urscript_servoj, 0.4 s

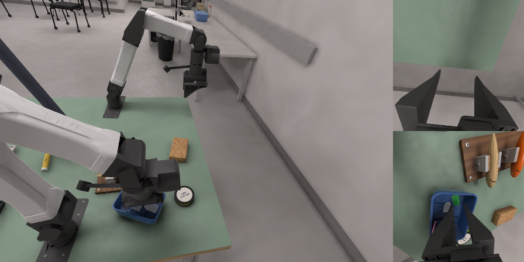R joints 5 -14 137 52 67 0, 223 -220 43, 4 39 -92, -10 92 39, 24. L joints 1 23 79 76 89 1, 398 292 109, 3 -2 -100, 0 100 -2, 75. Camera 325 -536 567, 14 75 -64, 99 -9 11
servoj([0.0810, -0.2404, 2.3933, 0.9104, 1.1702, 0.0048]) # right
rq_move(172) # right
servoj([0.0104, 0.4033, 1.3827, 1.3304, 1.5493, 0.0146]) # left
rq_move(0) # left

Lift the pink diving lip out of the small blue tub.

servoj([0.1076, -0.2496, 2.2363, 1.0728, 1.1971, -0.0551]) # right
rq_move(174) # right
